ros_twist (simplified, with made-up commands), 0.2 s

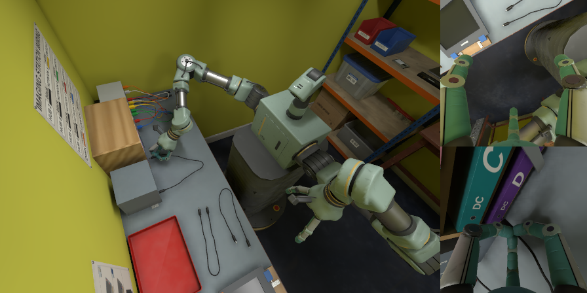R 579 -244 838, 64 -3 -77, -77 4 -64, 1, tips 0 -8 131, 8 2 134, -9 3 134. L 270 335 1125, 0 0 -100, 0 -100 0, 142, tips 0 82 147, 71 -41 147, -71 -41 147. Base. Camera 630 328 1714, -34 -45 -82, -86 49 9

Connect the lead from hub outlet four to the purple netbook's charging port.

right_twist: {linear: {x: 0.016, y: -0.003, z: -0.001}, angular: {x: 0.00, y: 0.00, z: 0.00}}
right_gripper: {position: 0.000}
right_thumb: {thumb_x: 0.000, thumb_y: 0.000, thumb_z: 0.000}
right_index: {index_x: 0.000, index_y: 0.000, index_z: 0.000}
right_middle: {middle_x: 0.000, middle_y: 0.000, middle_z: 0.000}
left_twist: {linear: {x: 0.000, y: 0.000, z: 0.000}, angular: {x: 0.00, y: 0.00, z: 0.00}}
left_gripper: {position: 0.142}
left_thumb: {thumb_x: 0.000, thumb_y: 0.000, thumb_z: 0.000}
left_index: {index_x: 0.000, index_y: 0.000, index_z: 0.000}
left_middle: {middle_x: 0.000, middle_y: 0.000, middle_z: 0.000}
cmd_vel: {linear: {x: 0.000, y: 0.000}, angular: {z: 0.00}}
